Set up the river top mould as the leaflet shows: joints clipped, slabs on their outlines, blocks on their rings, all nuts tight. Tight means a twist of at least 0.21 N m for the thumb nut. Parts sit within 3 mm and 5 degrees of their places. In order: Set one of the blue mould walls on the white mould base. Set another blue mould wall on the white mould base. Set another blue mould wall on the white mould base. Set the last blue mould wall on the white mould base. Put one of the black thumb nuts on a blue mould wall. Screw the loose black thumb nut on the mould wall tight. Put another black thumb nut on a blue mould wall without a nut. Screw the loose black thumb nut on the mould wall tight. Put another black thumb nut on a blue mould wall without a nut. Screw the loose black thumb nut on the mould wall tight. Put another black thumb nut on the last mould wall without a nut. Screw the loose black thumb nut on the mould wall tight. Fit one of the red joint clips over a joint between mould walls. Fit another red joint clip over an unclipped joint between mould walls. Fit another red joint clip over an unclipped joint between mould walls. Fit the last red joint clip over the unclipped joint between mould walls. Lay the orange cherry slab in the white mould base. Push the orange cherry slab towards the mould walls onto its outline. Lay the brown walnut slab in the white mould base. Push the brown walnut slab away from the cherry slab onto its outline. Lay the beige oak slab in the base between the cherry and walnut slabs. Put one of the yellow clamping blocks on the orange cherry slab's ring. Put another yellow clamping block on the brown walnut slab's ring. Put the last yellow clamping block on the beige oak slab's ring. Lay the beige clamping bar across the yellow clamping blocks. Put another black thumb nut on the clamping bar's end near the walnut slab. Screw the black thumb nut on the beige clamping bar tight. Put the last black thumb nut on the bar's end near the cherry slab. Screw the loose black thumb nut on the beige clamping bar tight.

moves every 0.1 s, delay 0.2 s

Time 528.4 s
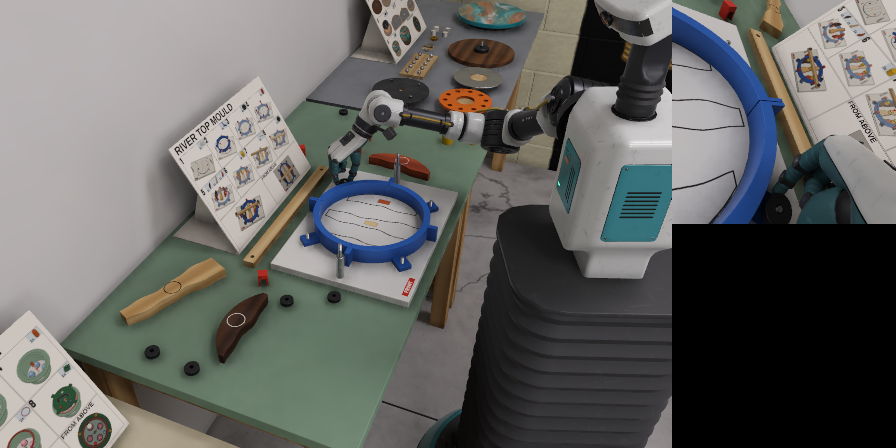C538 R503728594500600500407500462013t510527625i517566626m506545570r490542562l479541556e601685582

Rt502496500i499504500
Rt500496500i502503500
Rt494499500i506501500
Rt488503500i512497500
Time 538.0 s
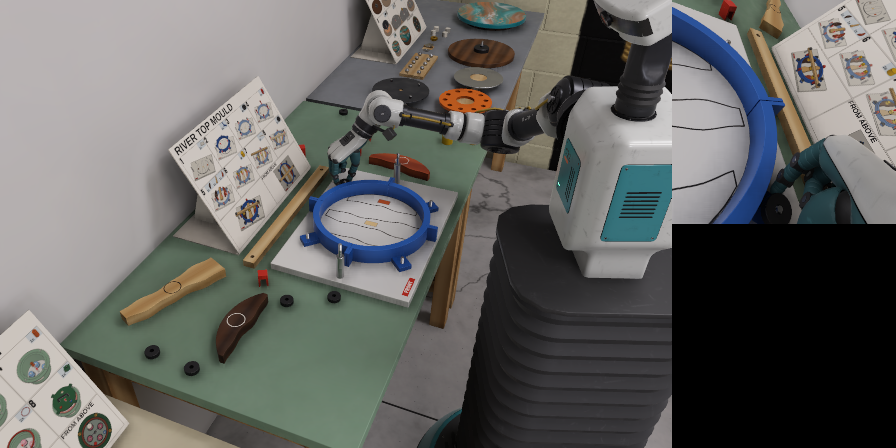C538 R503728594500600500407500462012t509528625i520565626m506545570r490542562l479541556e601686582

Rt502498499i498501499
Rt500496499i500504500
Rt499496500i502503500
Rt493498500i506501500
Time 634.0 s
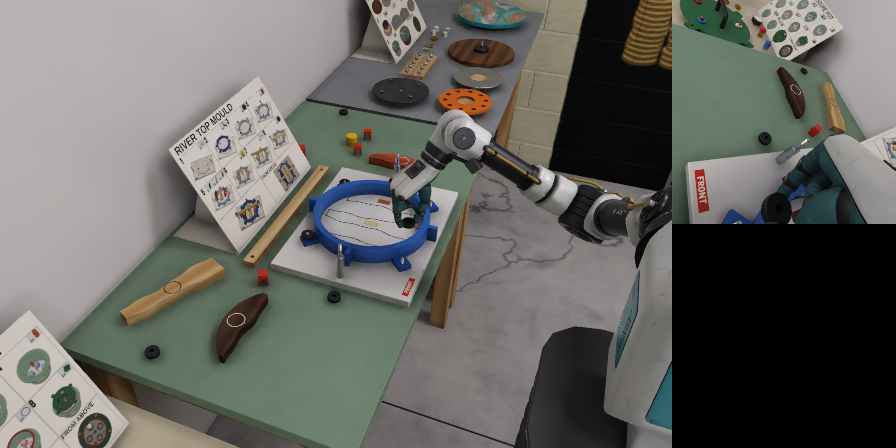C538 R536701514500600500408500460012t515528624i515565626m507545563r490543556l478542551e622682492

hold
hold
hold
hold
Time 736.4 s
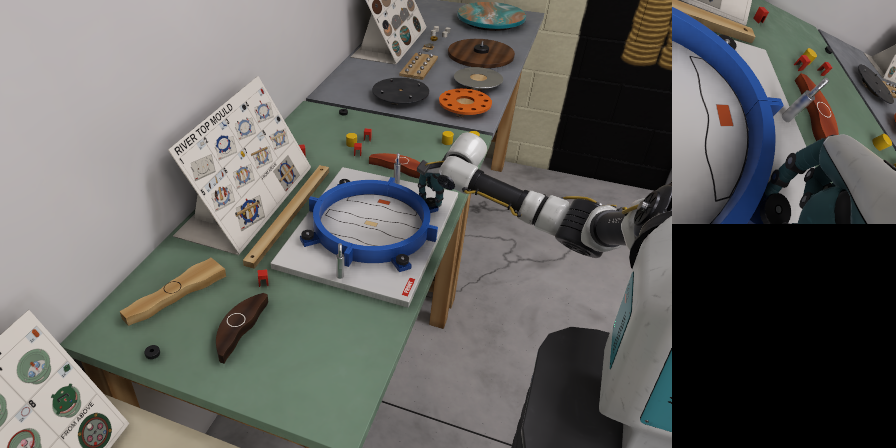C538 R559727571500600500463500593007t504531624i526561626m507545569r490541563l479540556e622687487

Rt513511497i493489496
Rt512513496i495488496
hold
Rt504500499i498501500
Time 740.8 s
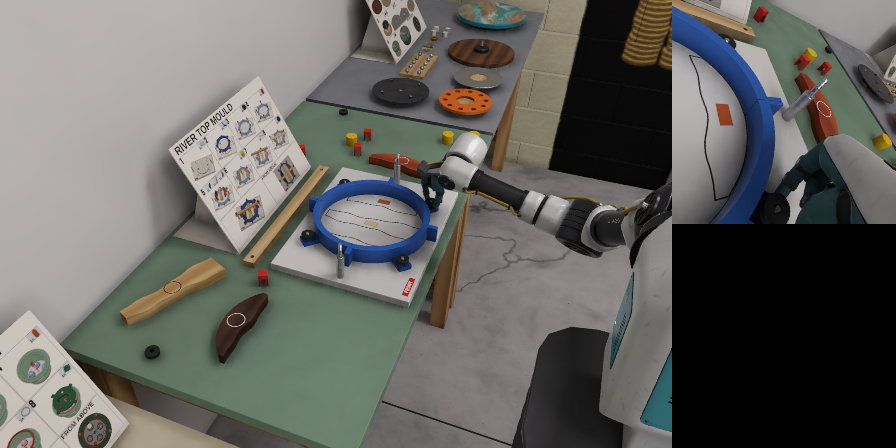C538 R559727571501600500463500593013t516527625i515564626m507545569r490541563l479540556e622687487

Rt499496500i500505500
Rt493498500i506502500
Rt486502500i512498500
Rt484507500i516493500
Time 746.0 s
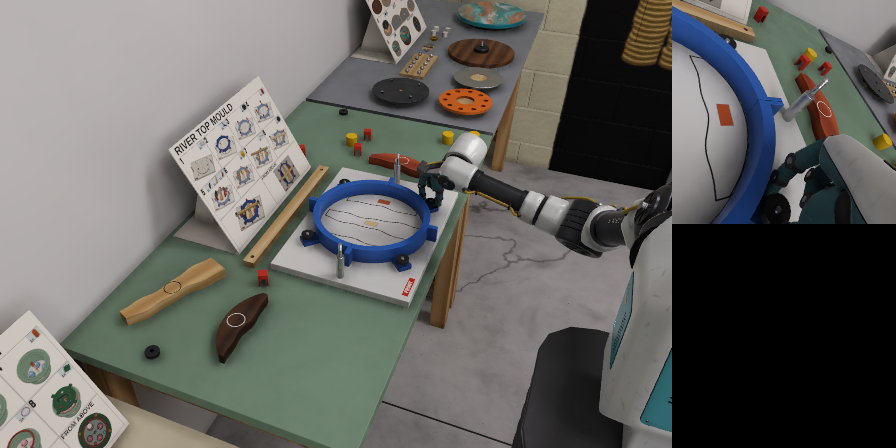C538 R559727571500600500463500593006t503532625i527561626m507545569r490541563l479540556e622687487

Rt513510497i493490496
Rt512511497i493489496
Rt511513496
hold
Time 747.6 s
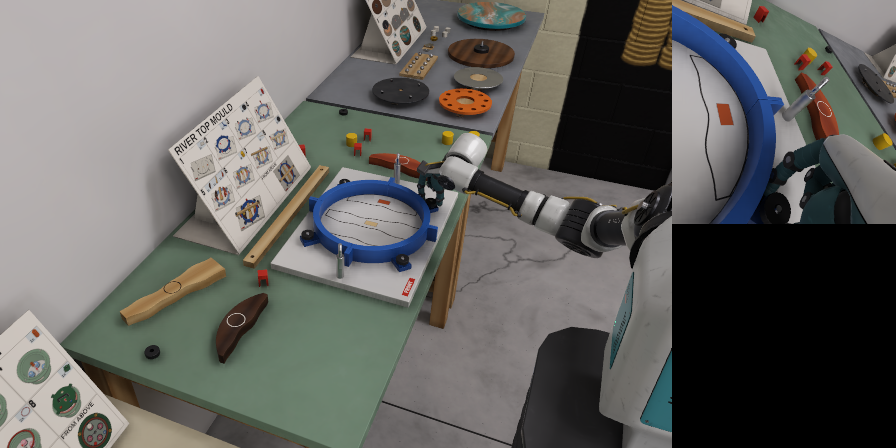C538 R559728571500600500463500593003t501534624i530559626m507545569r490541563l479540556e622687487

Rt511507499i494491496
Rt512507498i494491496
Rt513508498i493491496
Rt513509497i492490496
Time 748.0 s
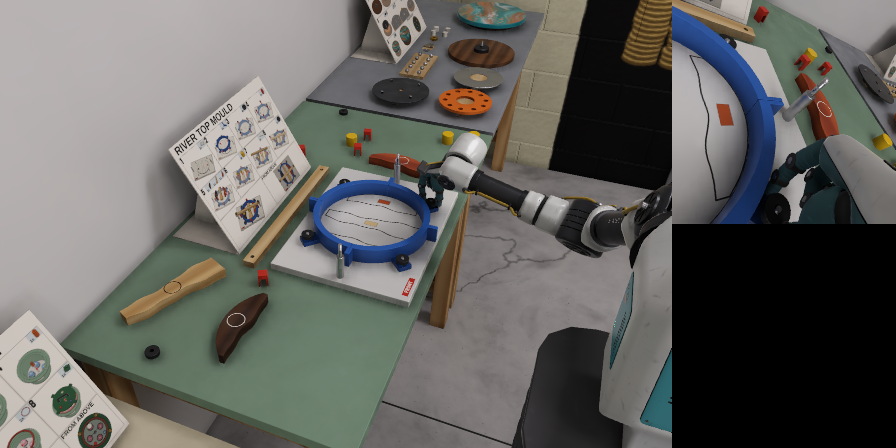C538 R559728571500600500463500593007t503531625i527561626m507545569r490541563l479540556e622687487

Rt513511497i493489496
Rt512512496i494488496
Rt510514496
Rt505500500i498500500
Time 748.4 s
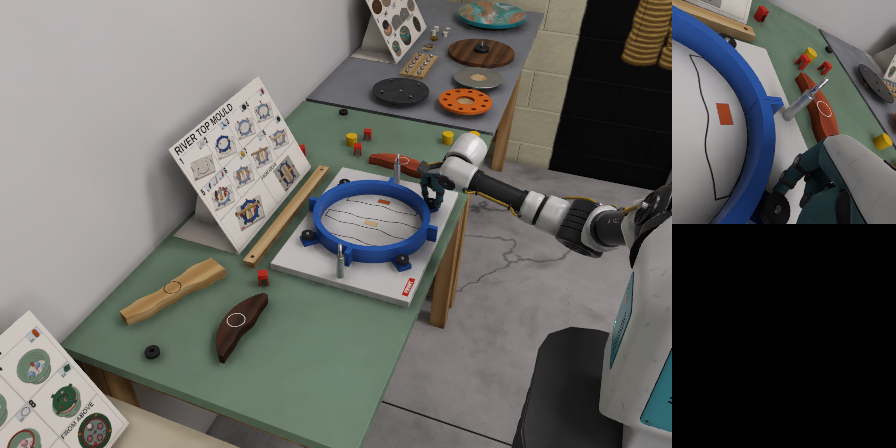C538 R559728571501600500463500593013t512527625i517565626m507545569r490541563l479540556e622687487

Rt503497500i499503500
Rt502496500i500504500
Rt498497499i502503499
Rt491500500i509500500
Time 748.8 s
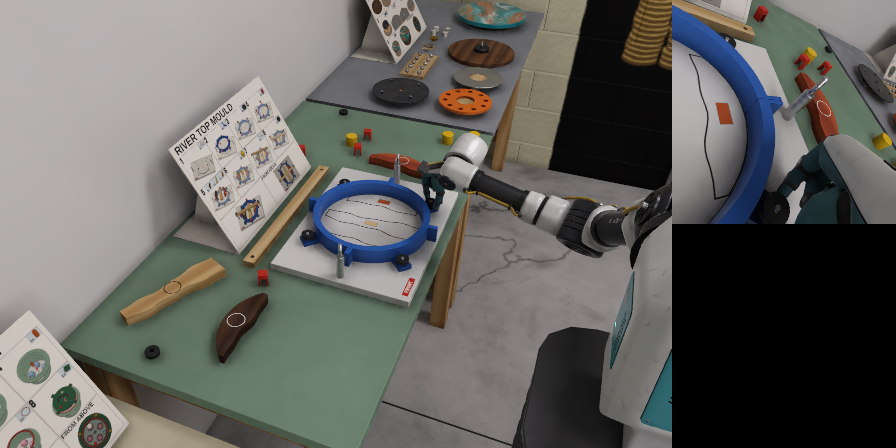C538 R559728571500600500463500593018t517524625i515568626m507545569r490541563l479540556e622687487

Rt484504500i514496500
Rt484508500i515493500
Rt491509499i509492499
Rt501511499i500490498
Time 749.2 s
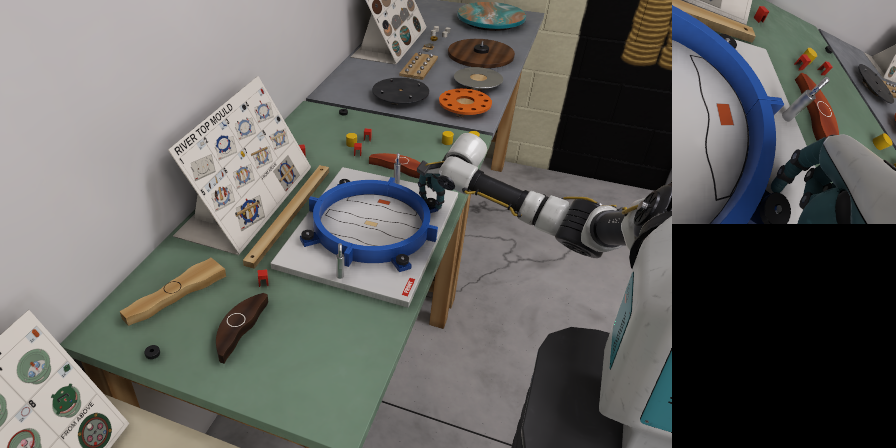C538 R559728571501600500463500593012t499528625i531564626m507545569r490541563l479540556e622687487

Rt508512499i494488497
Rt510512499i492487497
Rt511507500i493490498
Ri493490497
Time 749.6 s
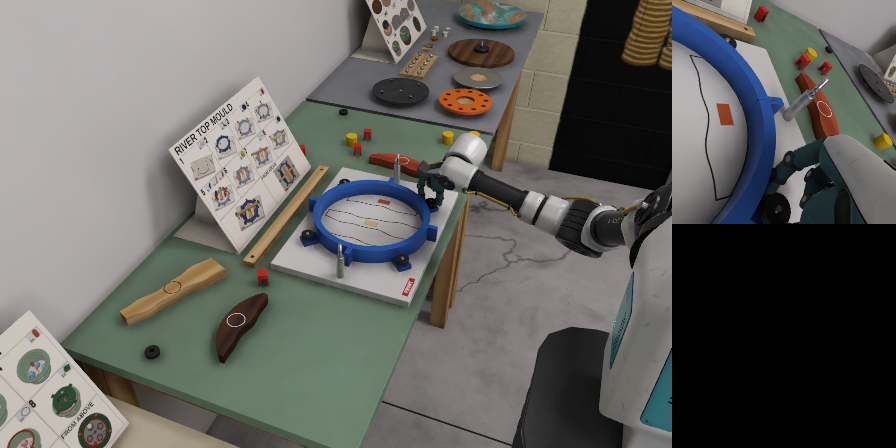C538 R559728571500600500463500593003t500534624i530560625m507545569r490541563l479540556e622687487

Rt512507499i493490496
Rt512508497i493490495
Rt512509496i492490495
Rt512510496i493489495
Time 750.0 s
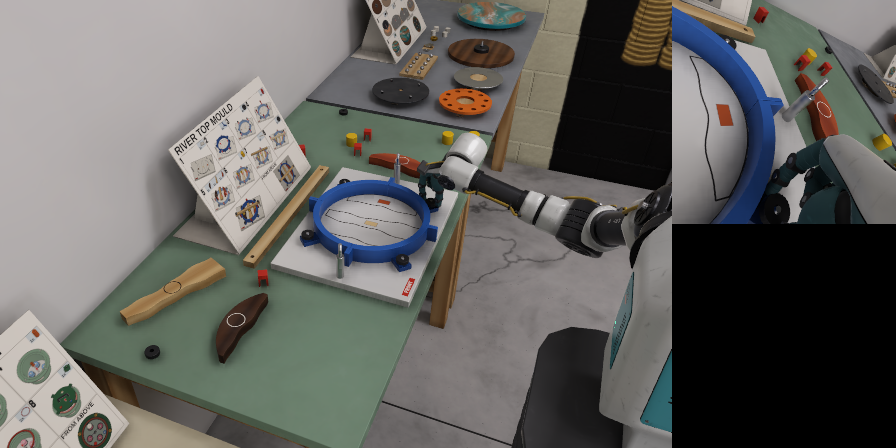C538 R559728571500600500463500593009t506530625i525563626m507545569r490541563l479540556e622687487

Rt511512496i494488496
Ri496487497
Rt507514497i498487497
Rt502498500i498502500
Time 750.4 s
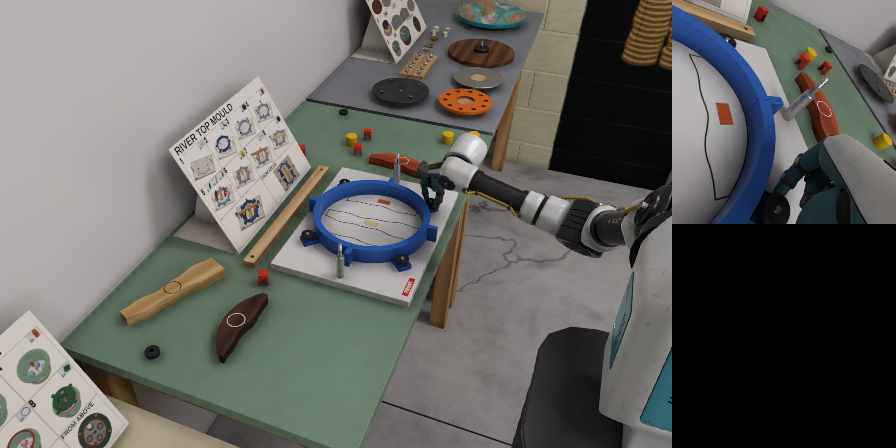C538 R559728571501600500463500593013t515527624i516565626m507545569r490541563l479540556e622687487

Rt501495500i499504500
Rt499495500i500504500
Rt493498500i506502500
Rt486502500i512498500
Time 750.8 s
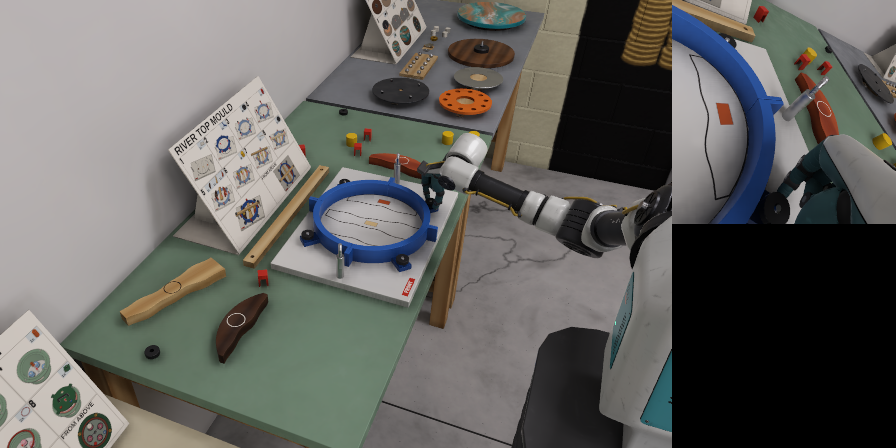C538 R559728571501600500463500593018t516523624i515568626m507545569r490541563l479540556e622687487

Rt483507500i516494500
Rt488509499i512492499
Rt497510500i504491499
Rt506512499i496489497
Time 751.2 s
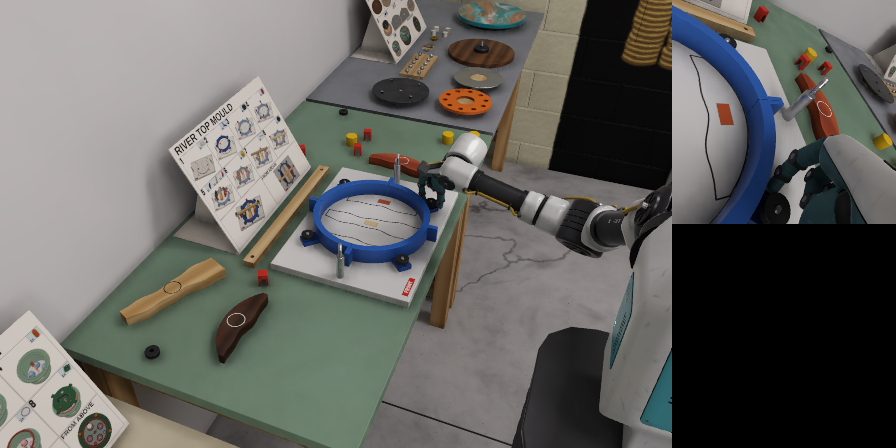C538 R559728571501600500463500593009t498530624i532562626m507545569r490541563l479540556e622687487

Rt510512499i492487497
Rt510507499i493490497
Rt510506499i494491497
Rt511506499i494491496
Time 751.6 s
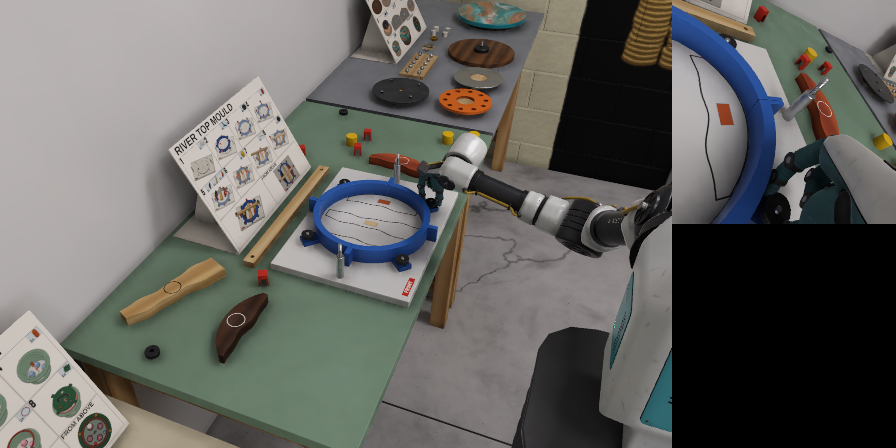C538 R559728571500600500463500593003t501534624i529559626m507545569r490541563l479540556e622687487

Rt512507498i494491496
Rt512508498i493491496
Rt513509497i493490496
Rt512511497i493489496
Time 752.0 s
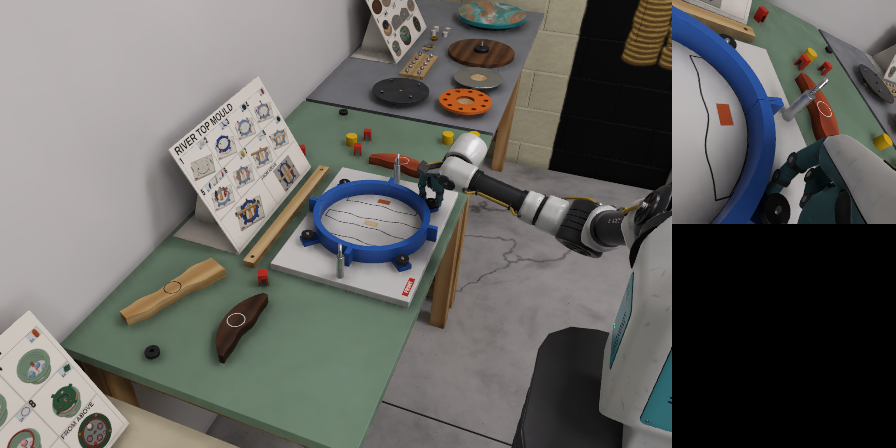C538 R559728571500600500463500593008t506530624i525562626m507545569r490541563l479540556e622687487

Rt511512496i494488496
Rt510513496
Rt504500499i497501500
Rt502497499i499504500
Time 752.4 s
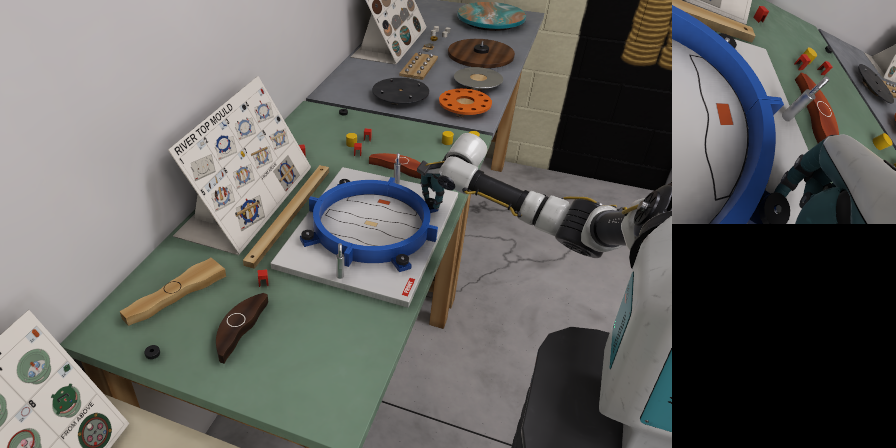C538 R559728571501600500463500593013t515527625i515564626m507545569r490541563l479540556e622687487

Rt501496500i500505500
Rt496497500i503503500
Rt489500500i510500500
Rt483505500i515495500
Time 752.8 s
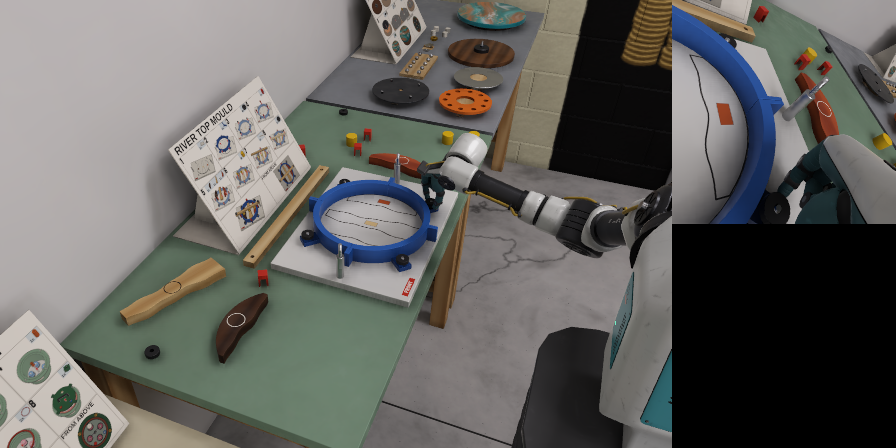C538 R559728571501600500463500593019t516523624i516569626m507545569r490541563l479540556e622687487

Rt484508500i514492500
Rt493510500i507491499
Rt503511499i498490498
Rt510513499i493488497
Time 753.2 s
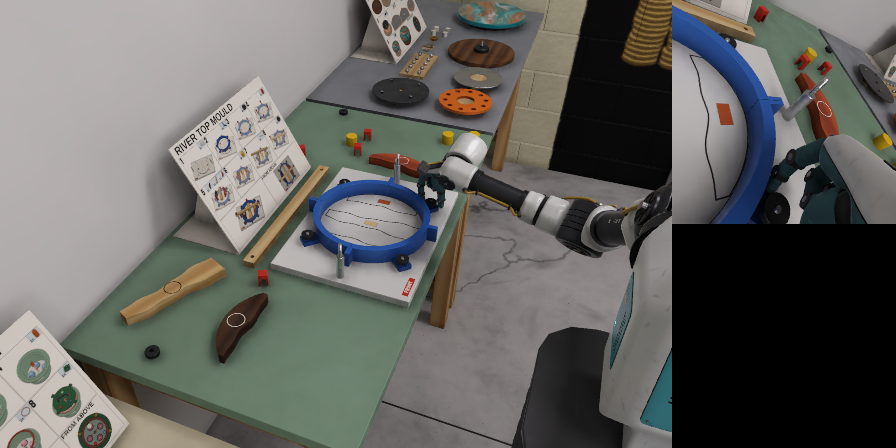C538 R559728571501600500463500593009t498529624i532562626m507545569r490541563l479540556e622687487

Rt511508500
Rt511507500i494490497
Rt511507499i494490497
Rt511507498i493491496
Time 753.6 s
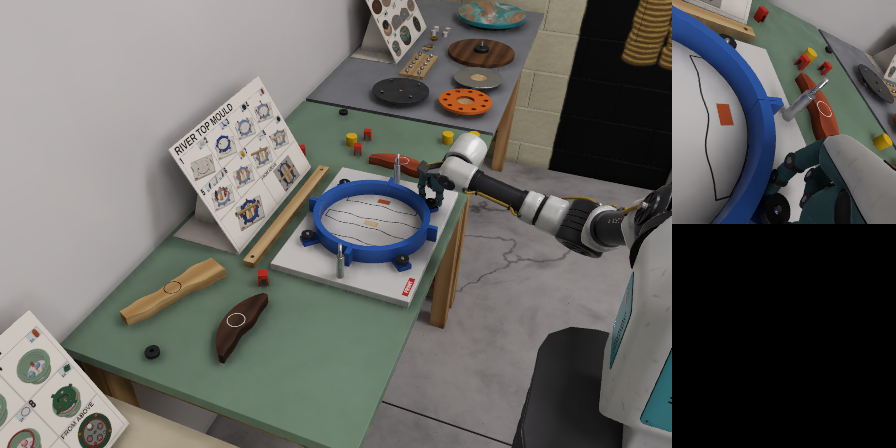C538 R559728571501600500463500593004t502533625i529560626m507545569r490541563l479540556e622687487

Rt512508498i492491496
Rt513509497i492490495
Rt513511497i493489496
Rt512512496i495488496
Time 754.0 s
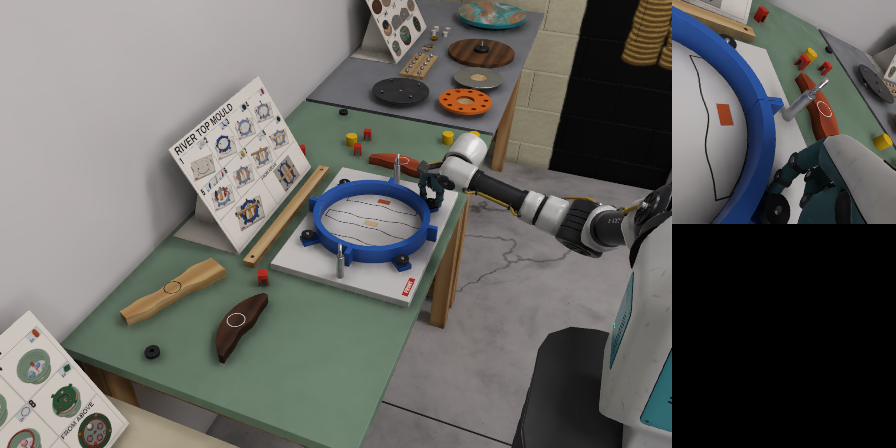C538 R559728571500600500463500593011t506529625i522564626m507545569r490541563l479540556e622687487

R500498498t510513496
Rt505500500i498500500
Rt503498500i498502500
Rt503496500i499504500
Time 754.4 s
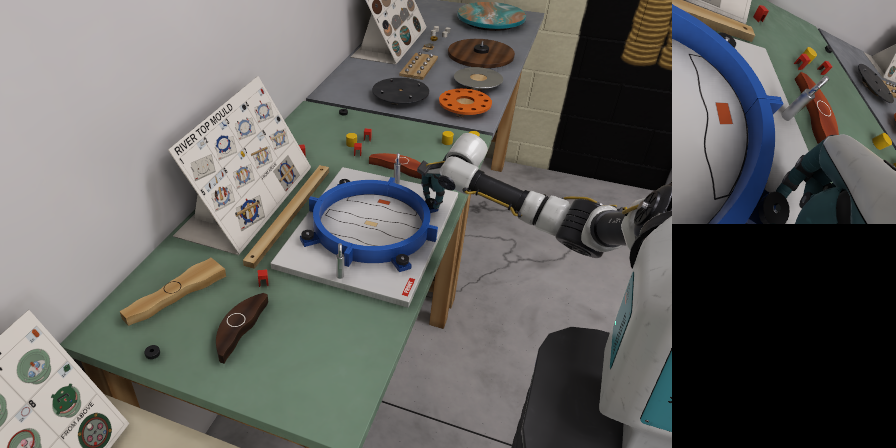C538 R559728571501600500463500593014t515526625i515566626m507545569r490541563l479540556e622687487

Rt500497499i501503499
Rt492499500i507501500
Rt485503500i513497500
Rt483507500i515493500
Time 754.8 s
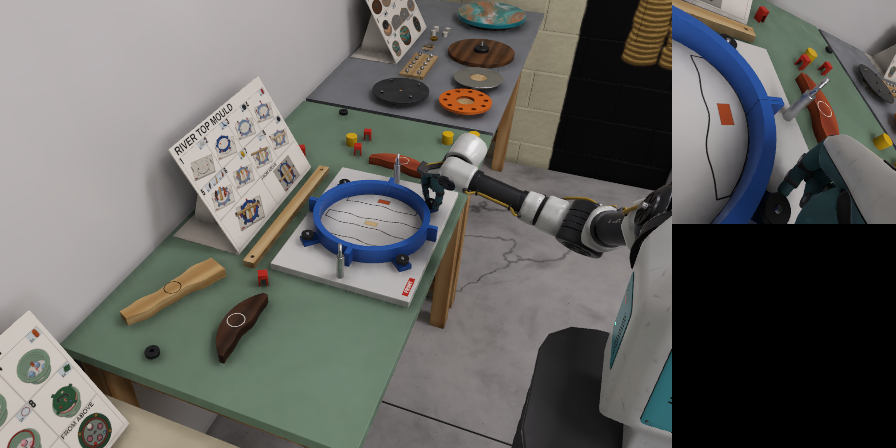C538 R559728570501600500463500593019t514523624i517569625m507545569r490541563l479540556e622687487

Rt489509500i510492500
Rt499510500i502491499
Rt507512499i495488497
Rt511513498i493487496
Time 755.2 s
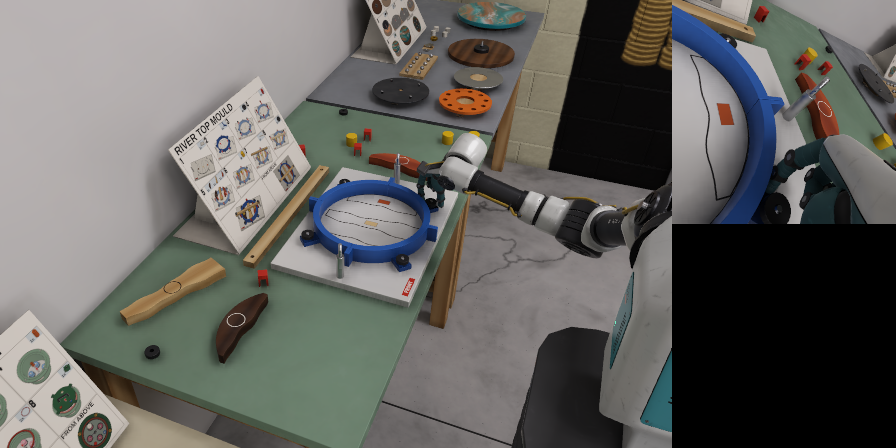C538 R559728571501600500463500593007t498531625i532561626m507545569r490541563l479540556e622687487

Rt511507499i493489497
Ri493490497
Rt512507499i493490496
Rt512508498i493490496
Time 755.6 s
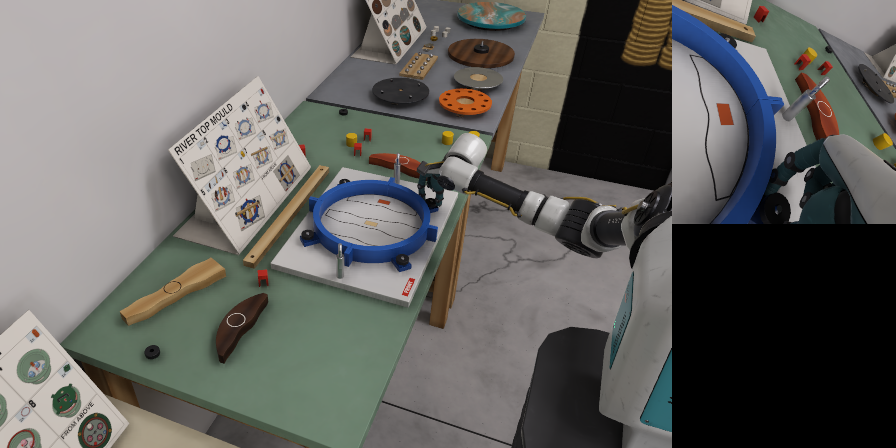C538 R559728571500600500463500593005t502533624i529561626m507545569r490541563l479540556e622687487

Rt513509497i493489495
Rt513510497i493489496
Ri494488496
Rt510513496i495487496
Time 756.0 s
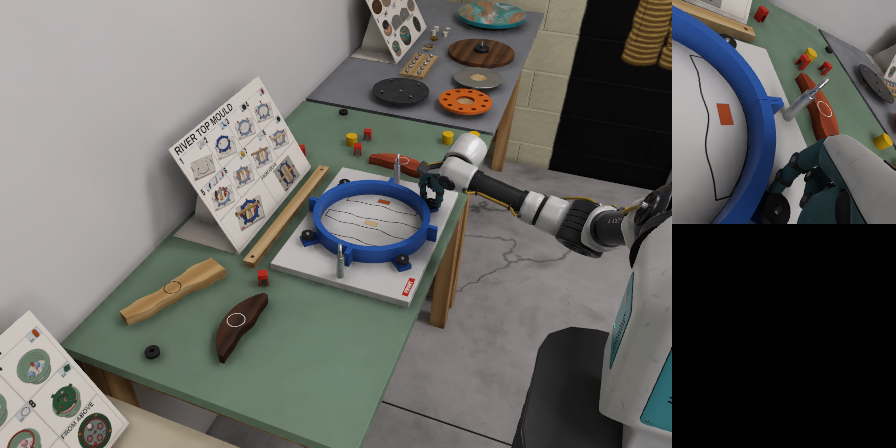C538 R559728571500600500463500593012t510528625i521565626m507545569r490541563l479540556e622687487

Rt509513496
Rt505499500i497501500
Rt505496500i499504500
Rt503496500
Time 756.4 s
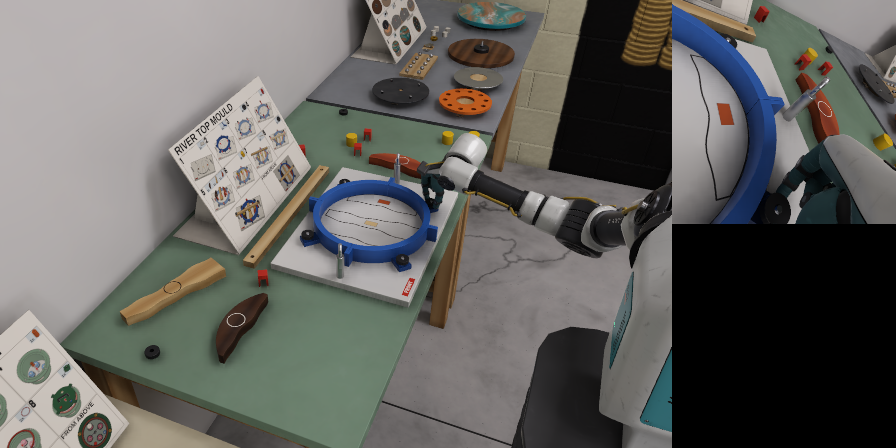C538 R559728571501600500462500593015t513526625i515566626m507545569r490541563l479540556e622687487

Rt496497499i504502499
Rt487501500i511499500
Rt483506500i515495500
Rt486508500i514492500
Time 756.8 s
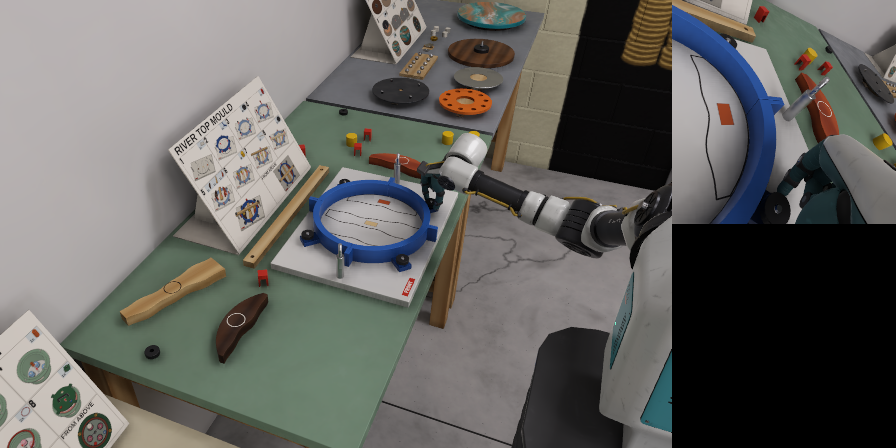C538 R559728571501600500463500593019t511523624i519569626m507545569r490541563l479540556e622687487

Rt495510499i505491499
Rt504512499i497489498
Rt510513499i493487497
Rt511507500i493490497
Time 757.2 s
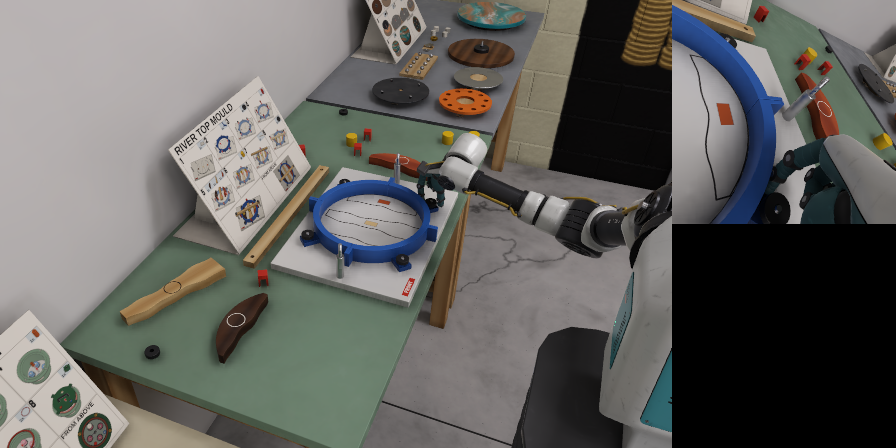C538 R559728571500600500463500593003t500534624i531559625m507545569r490541563l479540556e622687487

Rt511506500
Rt511506499i493491496
Rt512507498i493491496
Rt514507498i493491496
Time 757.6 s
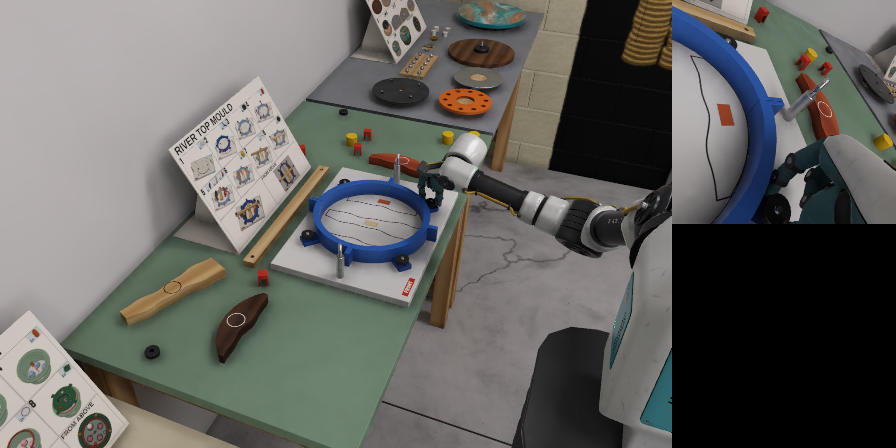C538 R559728571500600500462500593004t501533624i528560626m507545569r490541563l479540556e622687487

Rt515508498i493490496
Rt516509498i493489496
Rt516510497i493488496
Rt514510497
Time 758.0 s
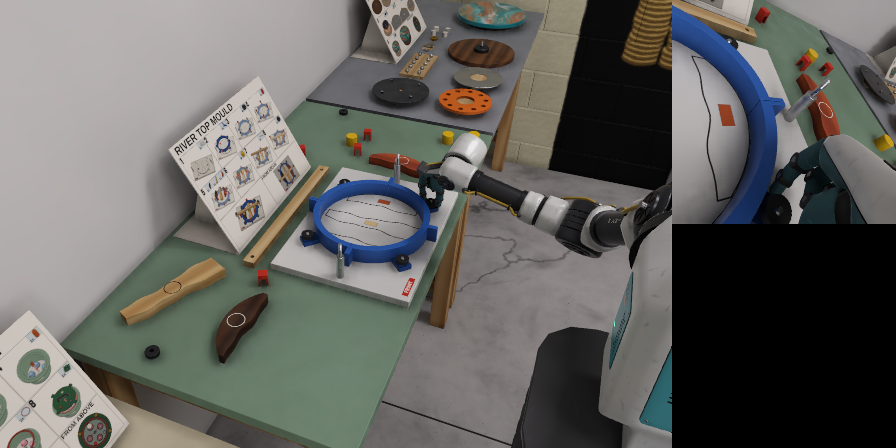C538 R559728571501600500462500593008t506531624i519564626m507545569r490541563l479540556e622687487

Rt509509498i499489497
Rt509503499i500495498
Rt509495501i499503500
Rt510492501i499506500
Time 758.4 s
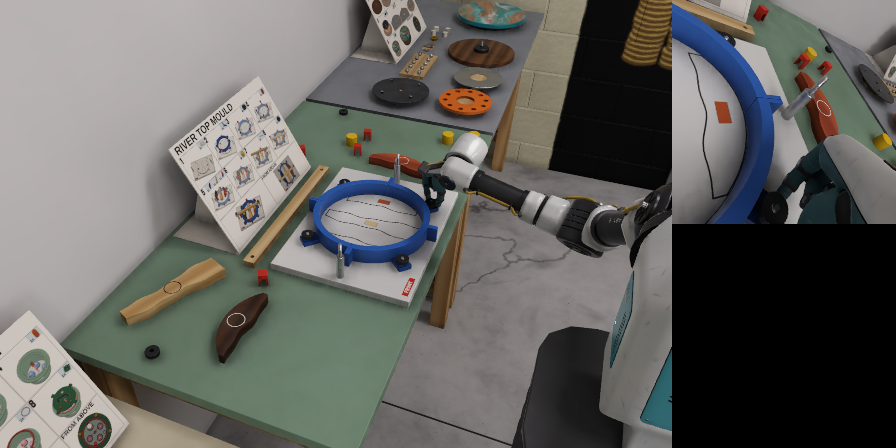C538 R560728571501600500462500593010t507530623i515565625m507545569r490541563l479540556e622687487

hold
Rt503497500
Rt499499500
Ri501500500
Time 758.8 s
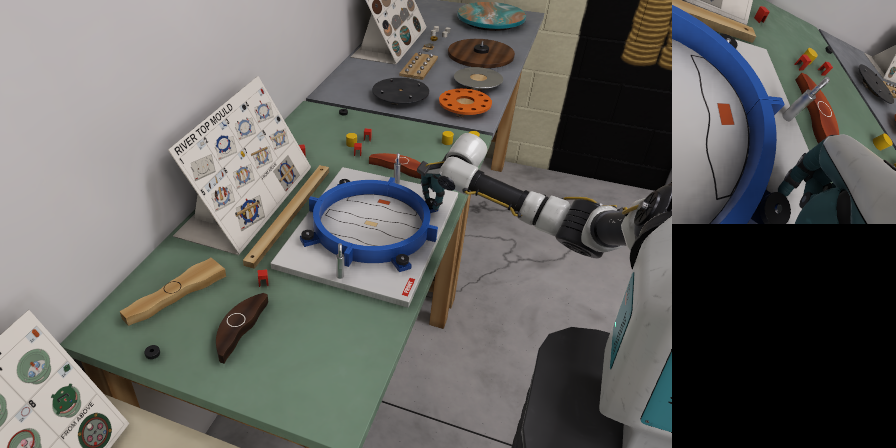C538 R559728570501600500463500593020t517523624i515570626m507545569r490541563l479540556e622687487

Rt500501500i501500500
Rt499501500m499500502r500500502l500500501
Rr500499503l500499503
Rt499499500i499502500m500500502
R500498499501495500500m500500502
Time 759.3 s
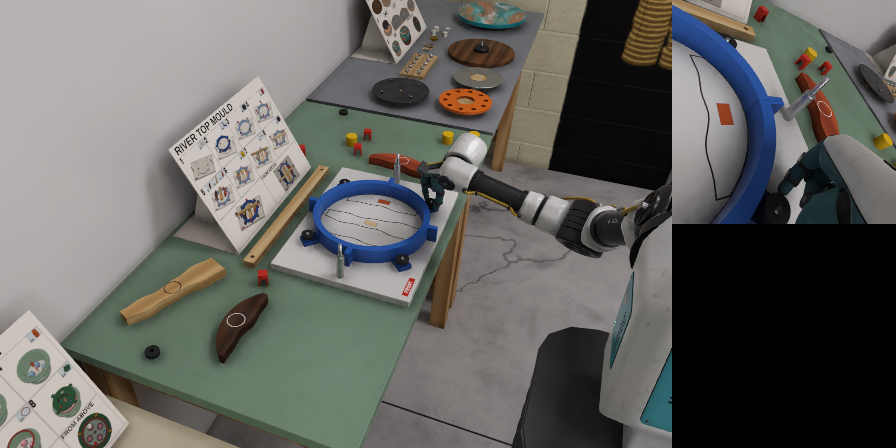C538 R559728571501600500463500593019t515523624i516570626m506545571r490541564l479540558e622687487

R500498499501487501500
R500498499500479501500
R500497498500475501500m500499501
R500497498500476501500
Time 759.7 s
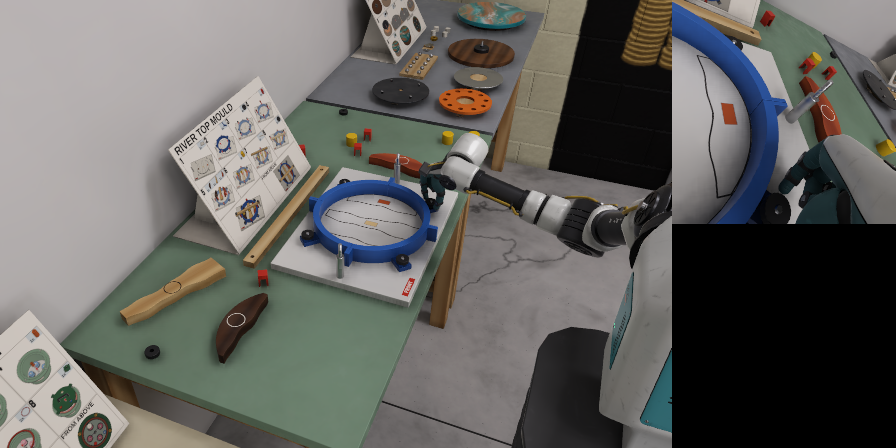C538 R559728571500600501453500588021t515522624i515572626m506545572r490540566l479539559e625686489

R500497498500480501500m500499501
R500498498500488500500m500500501
R500497499500495500500m500500501
hold
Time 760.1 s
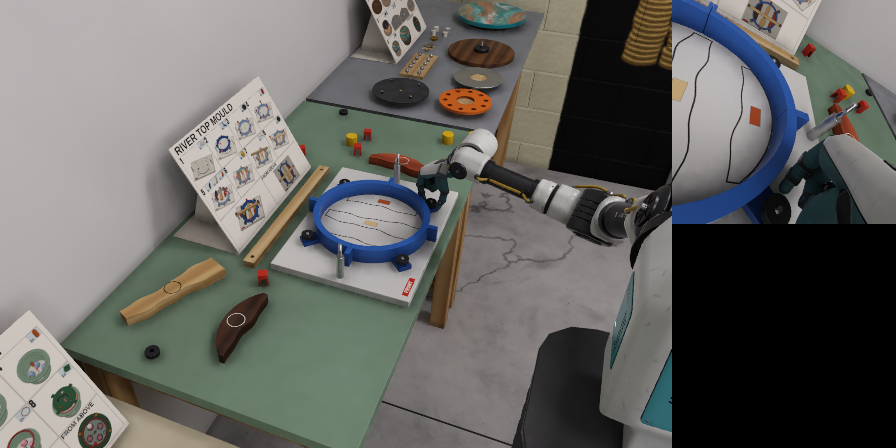C538 R559728570500600500429500570020t515522624i515572626m506544573r490540566l479539559e628682491

hold
hold
Rt500504501i500494500
hold
Rt500505500i500493500
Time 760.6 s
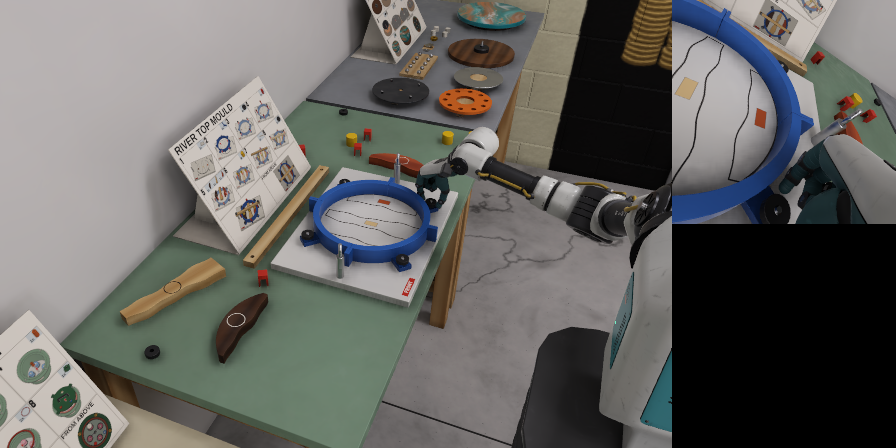C538 R559727571500600500427500569019t515523624i515571626m506544574r490540566l479539559e627682491

Rt500501500i500493500
Rt501506499i501495499
Rt502518495i503484495m500500498r500500498l500500499
Rt503530490i505474489m500500497r500500497l501500497
Rt503533487i505470486m500500497
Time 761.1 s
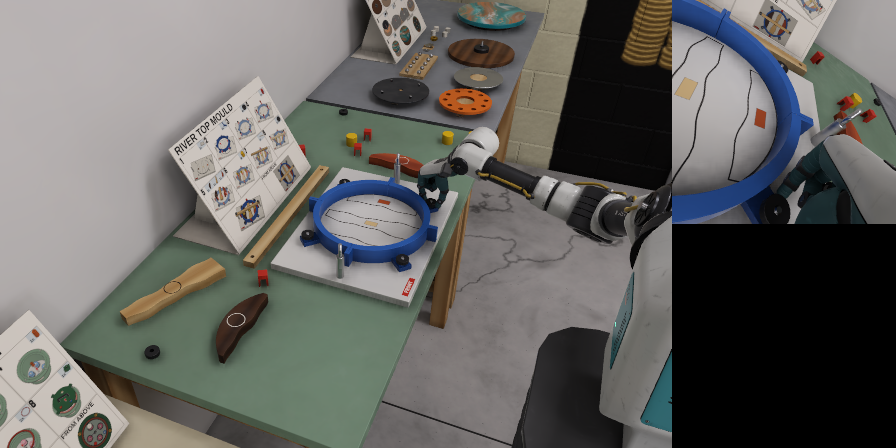C538 R559727571500600500427500569015t515525625i515566626m506544574r490540566l479539559e627682491

R500498498500502500500t503533487i505469486m500500497r500500497l501501497
R499498497500507500500t503532488m500500497r500500497l500500498
R499498496500511500500i504470487m500500497l500500498
R499498497500514500500t505529490i505473489m500500497r500500497l500500498
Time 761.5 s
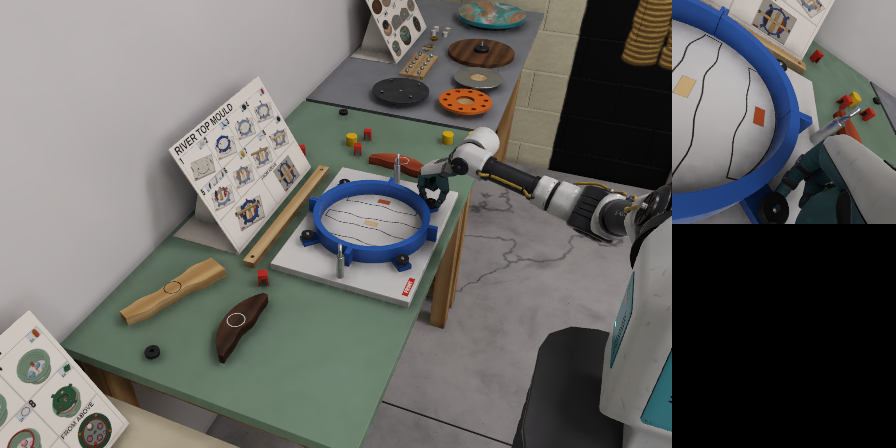C538 R559728571500600500430500571012t513527624i515564625m506544570r491540561l479540555e628682491

R499498498500515500500t507532488i505470487m500500497l500501498
R500498498500516500500t508532488i506470487m500500497r499501497l500501498
R500498498501516500500m500500497l500501498
R500498498500516499500
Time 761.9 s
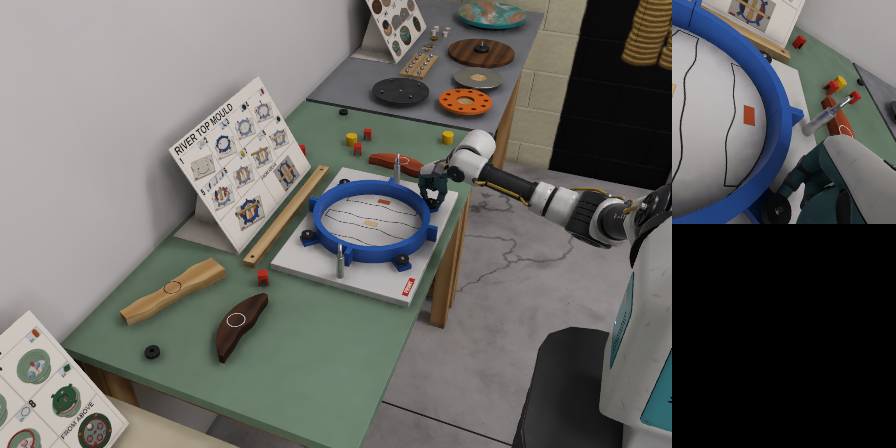C538 R559728570500600500443500582012t512527624i516565625m507544566r491540559l479540553e626685489

R500498498500516499500t510532488m500501498r500501499l500501499
R500498498500516500500
R500498498500516500500
R500498498500516500500t513531488r500502499l500500499
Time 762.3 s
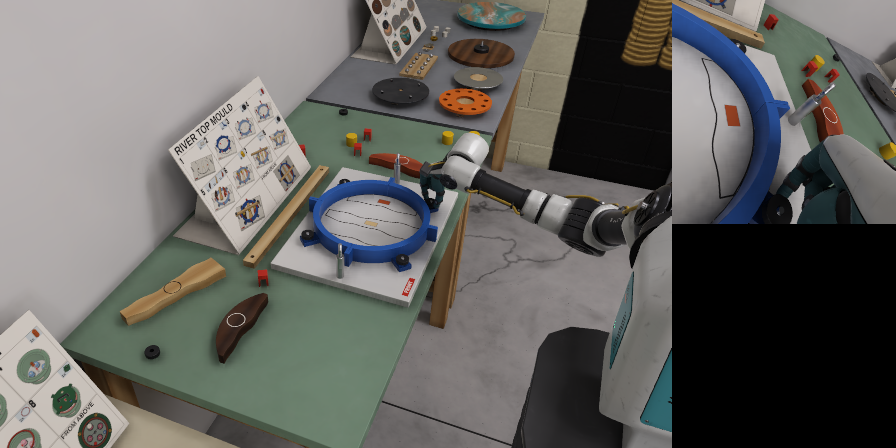C538 R558728570500600500464500593011t509528624i515564625m507545563r490541557l478542551e622688487

R501498498500515499500
R501498498500511499500t515531488i505472488
R501498498500508499500
R501498498500506500500t516531488
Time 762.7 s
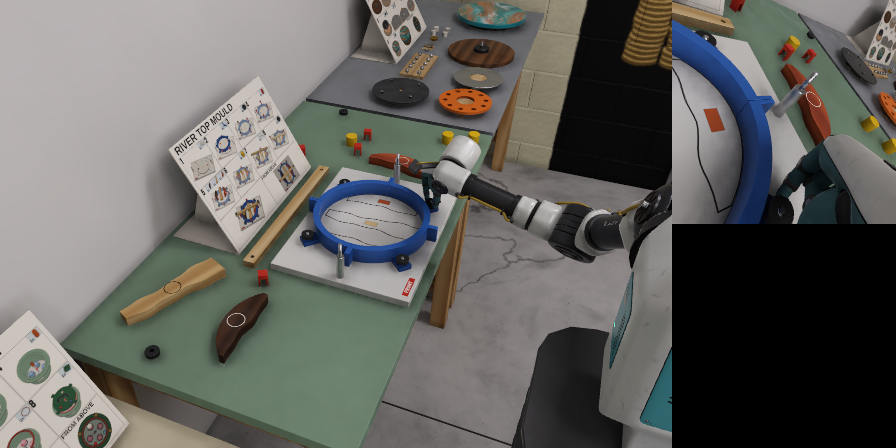C538 R558728570500600500481500598011t508529624i515564625m507545563r490543556l478542551e617689485

R500498498500506500500t516531488i503471487
R500498498500505500500
R500498498500506500500t517531487
R500498498500506500500
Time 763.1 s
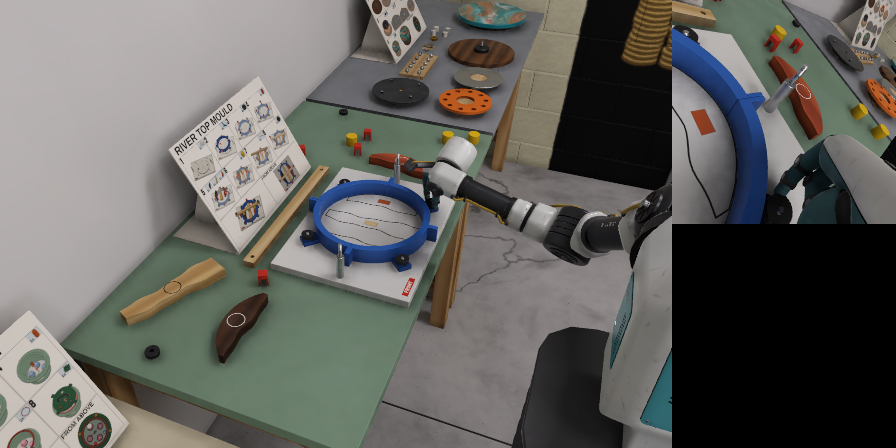C538 R558728570500600500489500599010t509529624i517564625m507545563r490543556l478542551e615690485

R501498498500506500500
R501498498500506500500t517531487i504472488
R501498498500499500500
hold
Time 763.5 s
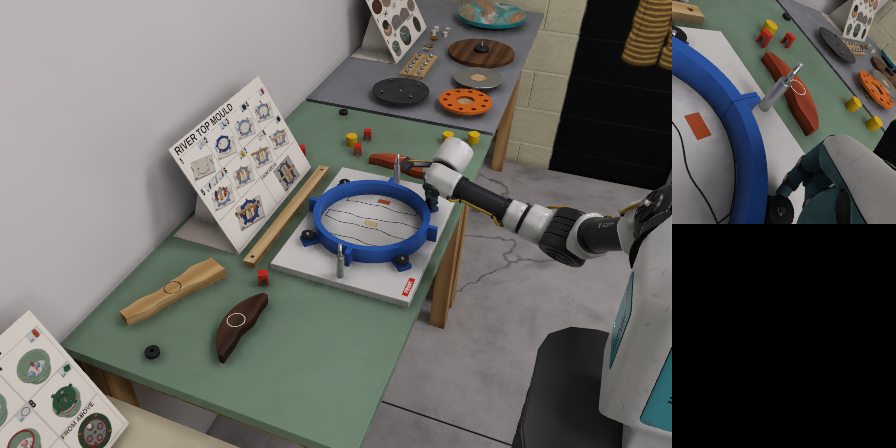C538 R558728570500600501495499600011t511529624i516564625m507545563r490543556l478542551e613690484

R499498499t515531487i501470486
hold
hold
R499497498t510520494i502481494
